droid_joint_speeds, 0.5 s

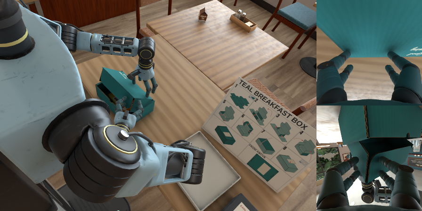R joints 48 16 -127 93 122 69 -142, 365 75 145, 77 62 -17, -62 78 9, 43, tips 18 -30 131, 19 29 131, -19 30 131, -19 -30 131. L joints 37 24 -53 83 42 -90 -46, 479 133 129, 0 -1 -100, -2 100 -1, 81, tips 18 48 131, 19 -49 131, -19 -48 131, -19 48 131. Torso joints 856. Base. Camera 22 -367 899, 46 39 -80, 75 -65 11

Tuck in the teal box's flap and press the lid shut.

[-0.16, -0.06, 0.02, -0.25, -0.21, 0.04, -0.01, 0.60, 0.000, 0.000, 0.000, 0.000, 0.008, 0.000, 0.000, 0.000, 0.000, 0.000, 0.000, 0.000, -0.02, 0.01, -0.01, 0.01, -0.01, 0.02, 0.01, 0.29, 0.000, 0.000, 0.000, 0.000, 0.000, 0.000, 0.000, 0.000, 0.000, 0.000, 0.000, 0.000, 0.000, 0.000, 0.000, 0.000]
